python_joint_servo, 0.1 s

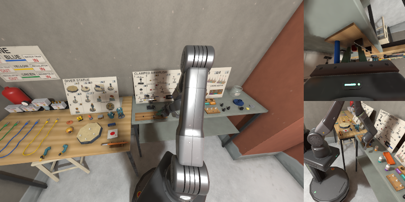R joints -31 48 95 70 46 -128, 391 346 23, -16 69 -71, -98 -22 0, 22. Torso joints 433. Base. Head 36 42. Camera -101 51 681, 59 44 -67, 59 -80 0
arm.servo_j([-0.536, 0.840, 1.666, 1.221, 0.799, -2.231])
arm.gripper.move(0.022)
torso.move(0.433)
base.move(0.000, 0.000, 0.000)
head.move(0.636, 0.738)

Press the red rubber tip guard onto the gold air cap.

arm.gripper.move(0.000)
